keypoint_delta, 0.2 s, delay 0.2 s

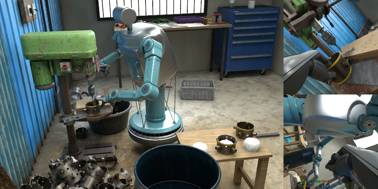R -317 689 2091, -3 51 -86, 60 -68 -42, 0, tips 12 51 120, 19 45 124, 3 51 127. L -353 834 1797, -41 89 20, 80 46 -39, 0, tips 14 -40 124, 21 -53 125, 4 -57 125. Base. Camera 897, -1 38 92, 100 4 0

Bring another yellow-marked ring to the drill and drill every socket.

R498498505503499498503499499t504505498i500489495m502491496 L509498564493500441483495417t503485494i499509496m500505498 B500500500
